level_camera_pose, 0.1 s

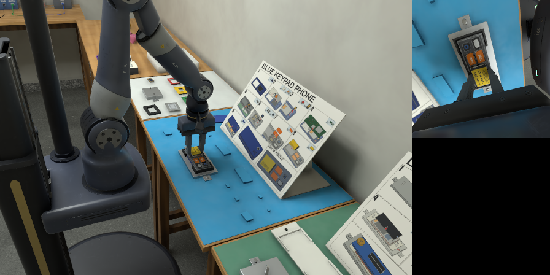R 3 619 875, 0 100 0, -92 0 -39, 34. Base. Camera 1460, 4 55 84, 100 -7 0
R501655469500600500408500461034 B500500500

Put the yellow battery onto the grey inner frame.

R501655469500600500408500461033
